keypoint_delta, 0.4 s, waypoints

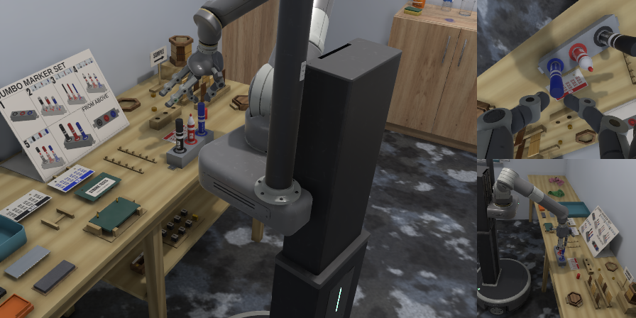R -94 732 1487, -11 98 14, -90 -4 -43, 20, tips 0 -22 176, 30 124 158, 0 21 178, -30 124 157. Camera 1717, 2 55 84, 100 -4 0

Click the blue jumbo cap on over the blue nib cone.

R500498500486500494513501507t500508500i500501500m500492500r500500500
